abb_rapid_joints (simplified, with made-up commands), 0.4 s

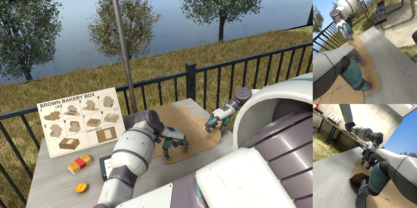R joints 61 49 -58 97 121 -51 -77, 611 -87 50, 0 47 -88, -1 88 47, 25, tips 24 27 133, 25 89 135, 8 54 93. L joints 54 42 -42 103 80 -75 -51, 607 134 22, 0 -1 -100, -1 100 -1, 50, tips 21 -10 153, 21 -106 154, 8 -54 91. Torso joints 490. Base. Camera -52 454 722, 82 -30 -49, -40 -91 -10
T_ROB_R: MoveAbsJ [61.2,49.3,-58.4,97.4,120.8,-51.4,-76.5], v10, fine, tool0;
T_ROB_R: g_MoveTo 24.5;
T_ROB_R: Set_thumb [23.7,26.6,133.3];
T_ROB_R: Set_index [25.1,88.7,134.8];
T_ROB_R: Set_middle [8.4,54.4,93.4];
T_ROB_L: MoveAbsJ [53.7,41.9,-42.2,102.8,80.5,-74.6,-51.3], v10, fine, tool0;
T_ROB_L: g_MoveTo 50.2;
T_ROB_L: Set_thumb [20.8,-9.7,152.8];
T_ROB_L: Set_index [20.8,-106.2,154.5];
T_ROB_L: Set_middle [8.4,-54.5,91.0];
Set_torso [490.3];
Set_base [0.0,0.0,0.0];

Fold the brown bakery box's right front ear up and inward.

T_ROB_R: MoveAbsJ [68.1,45.3,-66.1,99.5,108.3,-48.2,-62.8], v150, fine, tool0;
T_ROB_R: g_MoveTo 23.0;
T_ROB_R: Set_thumb [24.7,28.7,133.2];
T_ROB_R: Set_index [24.8,88.0,135.2];
T_ROB_R: Set_middle [9.2,54.4,92.9];
T_ROB_L: MoveAbsJ [53.3,41.5,-42.8,101.6,79.6,-74.1,-52.2], v30, fine, tool0;
T_ROB_L: g_MoveTo 51.3;
T_ROB_L: Set_thumb [21.8,-9.7,153.2];
T_ROB_L: Set_index [21.2,-107.6,154.9];
T_ROB_L: Set_middle [8.4,-54.5,90.5];
Set_torso [488.1];
Set_base [-0.1,0.0,0.0];
